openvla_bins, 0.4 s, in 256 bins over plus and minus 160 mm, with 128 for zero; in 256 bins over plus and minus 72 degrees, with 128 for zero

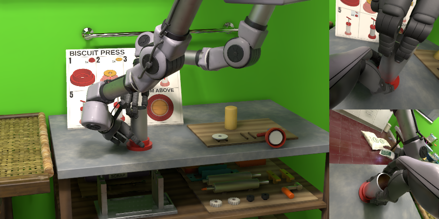R -82 6 1747, 2 96 27, -45 25 -86, 48, tips 14 15 124, 23 78 126, 5 78 126, -11 40 65, -27 38 58. L -88 101 1774, 71 59 37, 30 22 -93, 61, tips 15 -8 124, 24 -81 125, 5 -87 125, -12 -43 55, -28 -40 51. Base. Camera 1349, -1 -96 -27

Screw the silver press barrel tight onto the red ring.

128 128 128 129 206 150 85 128 131 127 127 125 127 128 126 127 128 128 126 128 128 127 128 128 128 128 128 128 123 128 128 128 128 128 128 128 128 128 128 128 128 128 128 128 128 128 128
